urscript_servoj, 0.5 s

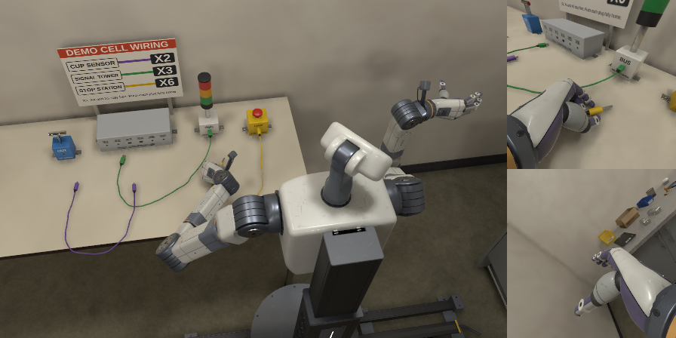R joints 43 11 9 143 -64 -100 77, 377 -483 501, 76 -64 -14, -64 -77 4, 96, tips 15 -12 123, 21 106 124, 4 106 125, -13 107 122, -28 104 102. L joints 7 45 -35 111 -9 -62 126, 544 276 14, 56 -36 -75, -54 -84 0, 9, tips 16 -30 124, 15 -64 125, 6 -44 75, -10 -40 66, -21 -39 60. Torso joints 679. Base. Camera -635 341 1647, 57 -10 -81, -15 -99 1
servoj([0.7552, 0.1856, 0.1561, 2.4971, -1.1220, -1.7423, 1.3525]) # right
rq_move(0) # right
set_thumb([0.015, -0.012, 0.123]) # right
set_index([0.021, 0.106, 0.124]) # right
set_middle([0.004, 0.106, 0.125]) # right
set_ring([-0.013, 0.107, 0.122]) # right
set_little([-0.028, 0.104, 0.102]) # right
servoj([0.1161, 0.7855, -0.6148, 1.9455, -0.1564, -1.0814, 2.1926]) # left
rq_move(231) # left
set_thumb([0.016, -0.030, 0.124]) # left
set_index([0.015, -0.064, 0.125]) # left
set_middle([0.006, -0.044, 0.075]) # left
set_ring([-0.010, -0.040, 0.066]) # left
set_little([-0.021, -0.039, 0.060]) # left
set_torso([0.679])
set_base([0.000, 0.000, 0.0000])

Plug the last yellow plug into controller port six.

servoj([0.7560, 0.1859, 0.1567, 2.4972, -1.1215, -1.7426, 1.3516]) # right
servoj([0.1249, 0.7939, -0.6047, 1.9739, -0.1273, -1.1182, 2.1775]) # left
rq_move(250) # left
set_thumb([0.015, -0.033, 0.124]) # left
set_index([0.015, -0.059, 0.126]) # left
set_base([0.000, 0.000, -0.0006])
